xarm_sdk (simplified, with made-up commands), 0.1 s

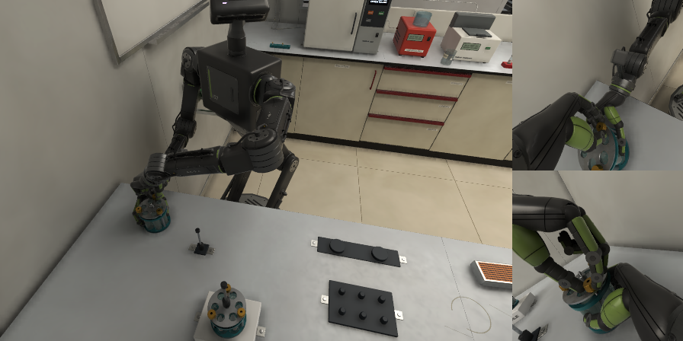R 515 85 37, 30 88 -36, 95 -28 12, 72, tips 15 10 125, 21 104 125, 4 91 126, -13 93 122, -27 93 108. L 485 59 100, 1 0 -100, -14 99 0, 10, tips 16 -33 124, 24 -58 125, 6 -57 125, -10 -42 56, -22 -42 51. Base. Camera 726 740 824, -54 -49 -69, -68 73 1
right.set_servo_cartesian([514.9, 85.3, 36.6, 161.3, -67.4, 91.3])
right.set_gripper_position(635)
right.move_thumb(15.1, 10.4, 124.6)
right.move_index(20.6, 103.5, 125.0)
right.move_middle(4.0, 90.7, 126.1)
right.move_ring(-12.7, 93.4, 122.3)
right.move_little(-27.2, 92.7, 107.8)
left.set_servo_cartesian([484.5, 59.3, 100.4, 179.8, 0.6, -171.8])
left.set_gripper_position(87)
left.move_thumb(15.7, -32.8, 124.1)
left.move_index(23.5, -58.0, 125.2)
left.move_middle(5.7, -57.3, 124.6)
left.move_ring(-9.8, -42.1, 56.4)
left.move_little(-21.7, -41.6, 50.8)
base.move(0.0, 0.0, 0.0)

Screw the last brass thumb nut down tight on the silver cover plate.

right.set_servo_cartesian([514.6, 86.4, 36.5, 160.5, -67.1, 91.8])
right.set_gripper_position(503)
right.move_thumb(14.2, 35.3, 121.6)
right.move_index(22.2, 91.8, 128.3)
right.move_middle(3.0, 81.2, 124.4)
right.move_ring(-12.5, 90.6, 122.5)
right.move_little(-27.1, 92.8, 107.7)
left.set_servo_cartesian([484.3, 58.5, 100.3, 179.9, 0.5, -193.3])
left.set_gripper_position(0)
left.move_thumb(15.5, -46.0, 120.0)
left.move_index(22.4, -53.0, 123.4)
left.move_middle(5.8, -53.7, 122.6)
left.move_ring(-9.9, -42.3, 56.2)
left.move_little(-21.4, -41.6, 50.7)
base.move(-0.1, 0.1, 0.0)
